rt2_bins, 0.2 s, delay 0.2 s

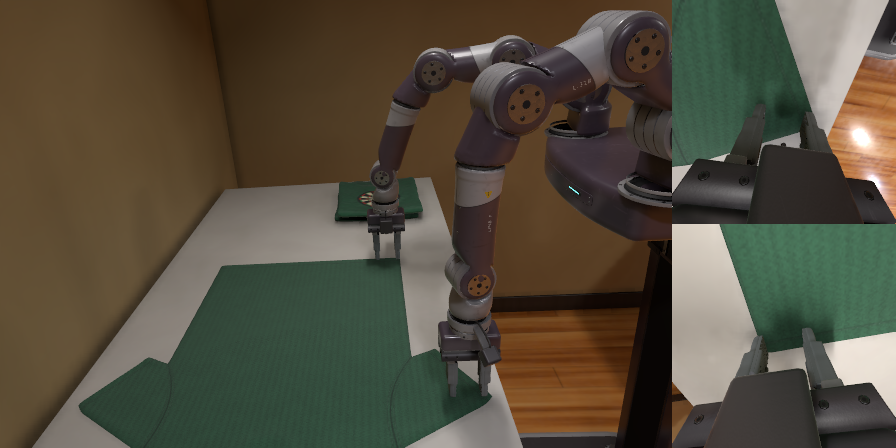R 493 -250 30, 0 1 -100, 100 -1 0, 42. L 370 255 23, 0 0 -100, -100 0 0, 42. Base. Camera 505 967 657, 9 -91 -40, -99 -6 -8

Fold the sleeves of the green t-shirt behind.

0 128 127 127 128 128 128 141 128 128 127 128 128 128 141 128 128 128
